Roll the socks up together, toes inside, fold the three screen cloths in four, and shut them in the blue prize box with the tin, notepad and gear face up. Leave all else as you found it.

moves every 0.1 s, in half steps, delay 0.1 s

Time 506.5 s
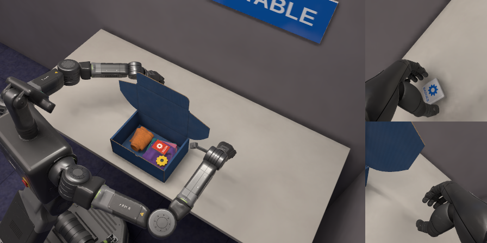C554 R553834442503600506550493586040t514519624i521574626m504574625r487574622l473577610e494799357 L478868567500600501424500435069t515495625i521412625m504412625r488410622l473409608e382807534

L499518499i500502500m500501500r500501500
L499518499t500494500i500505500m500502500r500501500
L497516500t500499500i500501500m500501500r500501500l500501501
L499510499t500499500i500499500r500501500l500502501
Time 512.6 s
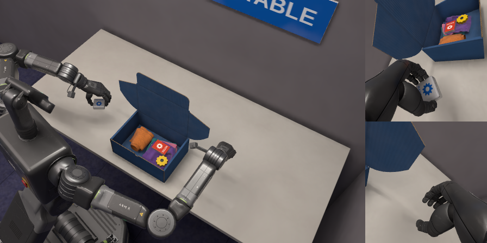C554 R553834442503600506550493586040t514519624i521574626m504574625r487574622l473577610e494800357 L417839514500600500400500496051t514485625i521420626m504419625r488419622l473423609e321795546

L571486429499522499500e605500517
L575488428499522499500
L576492432500522500500
L573494435500522500500
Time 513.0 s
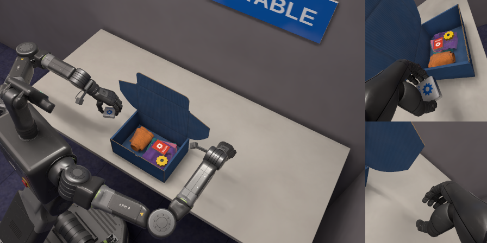C554 R553834442503600506550493586040t514519624i521574626m504574625r487574622l473577610e494800357 L433837499500600500401500512051t514485625i521420626m504419625r488419622l473423609e344795548

L572496439499522499500
L571500441500522497500t501483497
L572504442500520497500e593502474
L573506441500520500500
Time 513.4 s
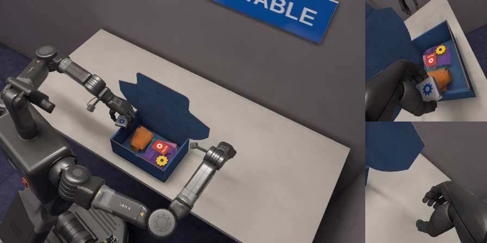C554 R553834442503600506550493586040t514519624i521574626m504574625r487574622l473577610e494799357 L448837487500600500404500527050t515485624i521420626m504419625r488419622l473423609e364796544

L572508445500522500500
L568512449500522497500
L558514456500522497500
L549514462499520499500
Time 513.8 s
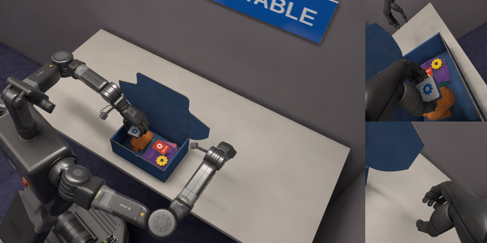C554 R553834442503600506550493586040t514519624i521574626m504574625r487574622l473577610e494799357 L463840476500600500409499542050t515485624i521420626m504419625r488419622l473423609e381798537

L541518467499516499500
L534522472500510497500
L527530476500506497500
L524536479500506500500
